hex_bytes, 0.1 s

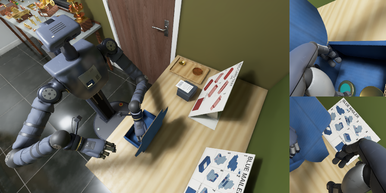R -244 696 146, 25 97 -3, 96 -25 -14, 35, tips 15 22 124, 23 72 125, 6 72 125, -10 40 66, -21 39 60. L -109 899 270, 8 100 -4, -15 5 99, 60, tips 15 -9 124, 24 -84 126, 6 -84 126, -10 -40 66, -21 -39 59. Base. Camera 969, -8 84 53, 100 9 0

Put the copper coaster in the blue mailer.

800800800800800800A2F8008008008008008008008008008008008008008008008167F67C67EC809724606800800800800800800800800800800800800800800800800800800
